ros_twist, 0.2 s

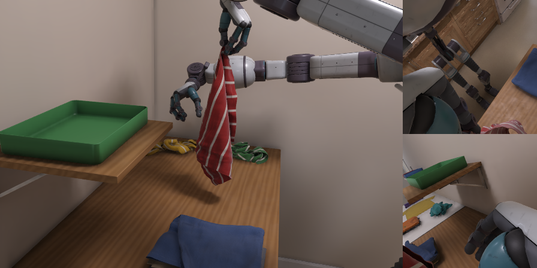R 797 -314 282, -51 61 -61, 77 64 0, 44, tips 21 26 153, 30 90 155, 6 90 154. L 649 -212 550, 21 -8 -97, 89 -39 23, 0, tips 19 -47 153, 30 -61 154, 6 -61 154. Base. Camera 468 974 669, 20 -92 -33, -97 -23 4

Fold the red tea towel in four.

right_twist: {linear: {x: 0.000, y: 0.000, z: 0.000}, angular: {x: 0.00, y: 0.00, z: 0.00}}
right_gripper: {position: 0.044}
right_thumb: {thumb_x: 0.000, thumb_y: 0.000, thumb_z: 0.000}
right_index: {index_x: 0.000, index_y: 0.000, index_z: 0.000}
right_middle: {middle_x: 0.000, middle_y: 0.000, middle_z: 0.000}
left_twist: {linear: {x: -0.003, y: 0.002, z: -0.004}, angular: {x: -0.03, y: -0.04, z: -0.10}}
left_gripper: {position: 0.000}
left_thumb: {thumb_x: 0.000, thumb_y: 0.000, thumb_z: 0.000}
left_index: {index_x: 0.000, index_y: 0.000, index_z: 0.000}
left_middle: {middle_x: 0.000, middle_y: 0.000, middle_z: 0.000}
cmd_vel: {linear: {x: 0.000, y: 0.000}, angular: {z: 0.00}}
